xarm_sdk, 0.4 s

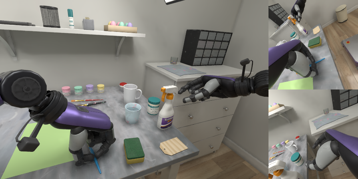R 741 -244 132, 35 75 -57, 90 -43 -1, 49, tips 26 30 218, 26 133 219, 11 76 130, -17 70 116, -38 68 105. L 606 263 3, 0 0 -100, -28 96 0, 0, tips 29 -67 196, 32 -94 198, 11 -76 115, -17 -72 103, -37 -71 93. Camera 235 287 435, 84 -37 -39, -38 -92 6
right.set_servo_cartesian([741.4, -244.0, 132.2, -179.3, -55.6, 64.0])
right.set_gripper_position(245)
right.move_thumb(26.5, 30.0, 217.8)
right.move_index(26.3, 133.3, 219.1)
right.move_middle(11.0, 76.1, 129.8)
right.move_ring(-17.0, 70.1, 115.5)
right.move_little(-37.6, 67.9, 104.7)
left.set_servo_cartesian([606.1, 263.4, 3.4, 179.9, 0.3, -163.7])
left.set_gripper_position(0)
left.move_thumb(29.2, -67.1, 195.8)
left.move_index(31.7, -94.5, 197.6)
left.move_middle(11.2, -76.0, 115.5)
left.move_ring(-17.1, -71.7, 103.5)
left.move_little(-37.5, -71.0, 93.4)

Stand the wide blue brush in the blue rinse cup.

right.set_servo_cartesian([741.3, -244.0, 132.3, -179.3, -55.6, 64.1])
right.move_thumb(26.6, 30.2, 217.8)
right.move_index(26.3, 133.0, 219.1)
right.move_middle(11.0, 76.2, 130.0)
right.move_ring(-17.1, 70.0, 115.6)
right.move_little(-37.3, 68.0, 104.7)
left.set_servo_cartesian([608.0, 261.8, 33.2, 180.2, -0.4, -163.5])
left.move_thumb(29.2, -71.1, 194.8)
left.move_index(31.8, -92.0, 196.6)
left.move_middle(11.2, -77.7, 114.1)
left.move_ring(-17.7, -72.8, 101.7)
left.move_little(-36.8, -71.2, 92.5)
